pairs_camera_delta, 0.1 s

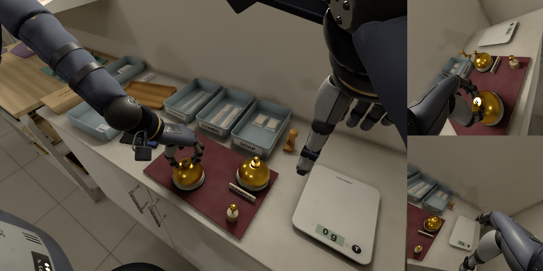R 159 3 270, 5 70 71, 71 -53 46, 96, tips 15 -12 123, 21 106 124, 4 106 125, -13 107 122, -28 104 102. L -50 71 575, 5 70 71, -94 28 -20, 35, tips 15 -22 124, 24 -71 125, 6 -72 125, -10 -40 66, -21 -39 60. Camera 1409, -5 -70 -72

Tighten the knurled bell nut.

R: position x=+1 y=+1 z=-1 rotation rx=+0.1 ry=+0.0 rz=+0.1 | L: position x=+1 y=+1 z=+0 rotation rx=-1.4 ry=-17.9 rz=-18.3 grip=-1 thumb thumb_x=+0 thumb_y=+0 thumb_z=+0 middle middle_x=+0 middle_y=+0 middle_z=+0 ring ring_x=+0 ring_y=+0 ring_z=+0 little little_x=+0 little_y=+0 little_z=+0
